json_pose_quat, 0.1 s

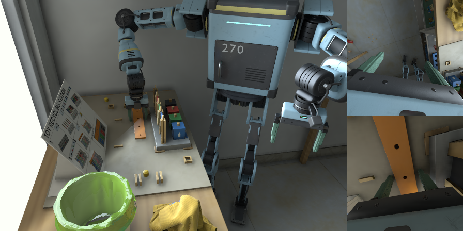R 246 -464 21, 0 1 -100, -51 86 1, 68. L 535 227 269, 0 0 -100, 0 -100 0, 110. Base. Camera 1264 110 771, -79 -30 -54, -35 94 1
{"right": {"position": [0.246, -0.464, 0.021], "rotation": [0.001, 0.266, -0.964, -0.003], "gripper": 0.068}, "left": {"position": [0.535, 0.227, 0.269], "rotation": [0.000, 1.000, 0.001, 0.000], "gripper": 0.110}, "base": [0.000, 0.000, 0.000]}

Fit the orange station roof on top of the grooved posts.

{"right": {"rotation": [0.002, 0.266, -0.964, -0.004], "gripper": 0.028}}
